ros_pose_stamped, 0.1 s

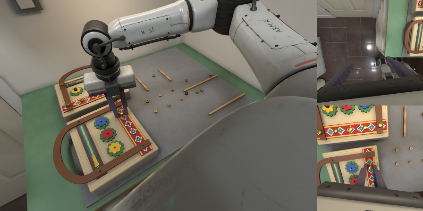R 466 -176 77, 0 -2 -100, -40 -92 2, 23. L 380 300 247, 0 0 -100, 0 -100 0, 128. Base. Head -41 48. Camera 129 -52 486, 50 -44 -75, -66 -75 0
right_pose: {position: {x: 0.4663, y: -0.1758, z: 0.0767}, orientation: {x: 0.979, y: -0.205, z: 0.004, w: 0.009}}
right_gripper: {position: 0.0226}
left_pose: {position: {x: 0.3804, y: 0.2997, z: 0.2471}, orientation: {x: 1.000, y: 0.000, z: 0.000, w: 0.000}}
left_gripper: {position: 0.1280}
base: {forward: 0.0000, left: 0.0000, turn_left: 0.000}
head: {pan: -0.724, tilt: 0.842}

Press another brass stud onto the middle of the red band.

right_pose: {position: {x: 0.4661, y: -0.1790, z: 0.0892}, orientation: {x: 0.979, y: -0.205, z: 0.004, w: 0.009}}
left_pose: {position: {x: 0.3805, y: 0.2999, z: 0.2467}, orientation: {x: 1.000, y: 0.000, z: 0.000, w: 0.000}}
base: {forward: -0.0001, left: -0.0001, turn_left: -0.001}
head: {pan: -0.722, tilt: 0.841}
